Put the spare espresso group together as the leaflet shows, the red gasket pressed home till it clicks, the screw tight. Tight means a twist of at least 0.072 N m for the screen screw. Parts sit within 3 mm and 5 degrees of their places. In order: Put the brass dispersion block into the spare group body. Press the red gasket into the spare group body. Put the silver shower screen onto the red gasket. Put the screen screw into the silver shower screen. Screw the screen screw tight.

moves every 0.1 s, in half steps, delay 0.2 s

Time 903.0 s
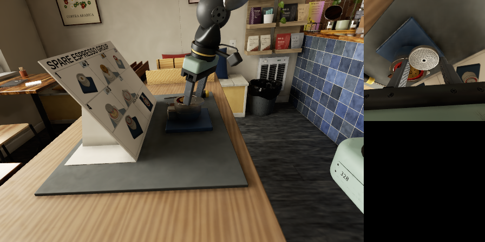C528 R504554388477596517441500419056e593449372

R485506548
R490512535502502501500
R493514519
R498512506
R500506500
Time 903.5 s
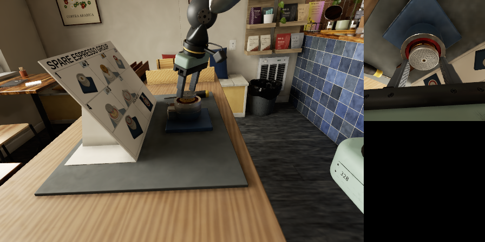C528 R500555400477596519438500422056e591454378

hold
hold
R499504502
R499508502
R498510499
R500510500
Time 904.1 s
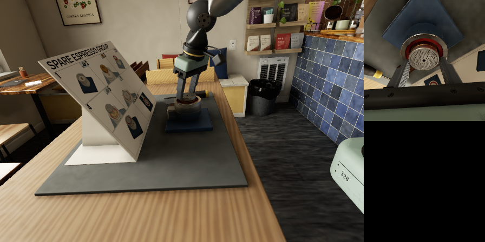C528 R500557400477595519438500422056e590455378

R500508500
R500506500
hold
hold
hold
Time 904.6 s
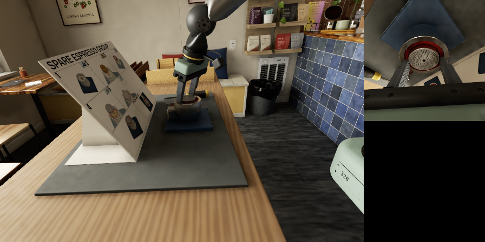C528 R499559400477595519438500422056e590456379

R500500500500500500510
R500500500500500500508
hold
hold
R499494502
R497480508500498500500
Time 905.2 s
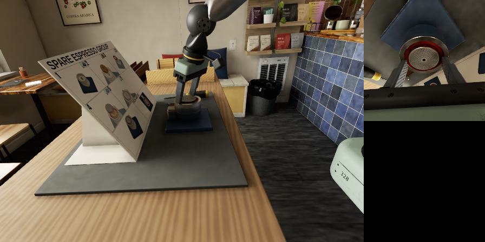C528 R499559400477595519438500422064e590456379

R488476523504484495500
R476484544506462489500
R470494553507446486500
R476498551510436484500
R477500541510430484500
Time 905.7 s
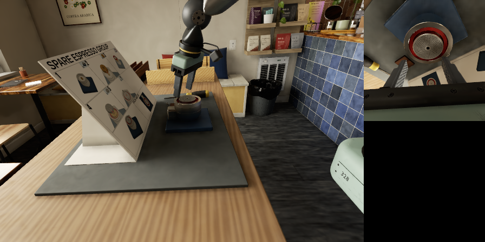C528 R496555407479596517455506411064e589463386

R480502538510430482500
R484502534510430484500
R483502530509430486500
R483504530507428486500
R484504528507428486500
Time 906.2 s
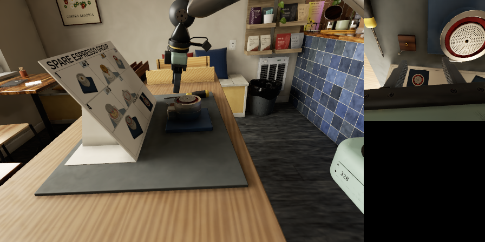C528 R490555418484598513522516404064e585476395

R484504528507430487500
R486504529505430487500
R484504528504428489500
R486506527504428489500
R486508529503428491500
